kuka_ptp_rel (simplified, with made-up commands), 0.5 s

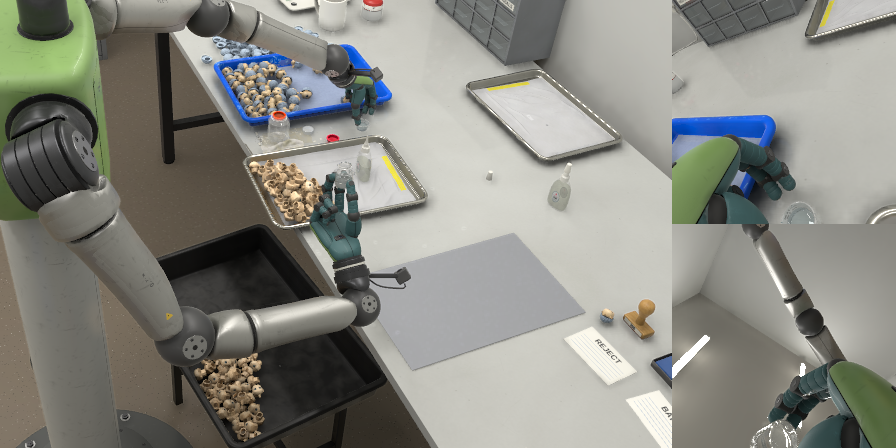R joints 26 13 -25 62 152 -92 87, 519 -70 294, 1 22 98, -27 94 -21, 24, tips 15 26 125, 24 65 126, 6 65 126, -10 43 56, -22 42 51. L joints 70 34 -106 31 68 -34 73, 727 497 42, 13 -10 -99, -66 -75 -1, 42, tips 15 -19 125, 24 -75 126, 6 -75 125, -10 -41 66, -21 -39 59. Camera 160 -1213 1233, 22 72 -65, 97 -22 8

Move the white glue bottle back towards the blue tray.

R: GRIP(8.4)
L: PTP_REL {A1 14.71, A2 7.95, A3 -5.52, A4 26.04, A5 -6.70, A6 -14.50, A7 1.81}
L: GRIP(41.7)
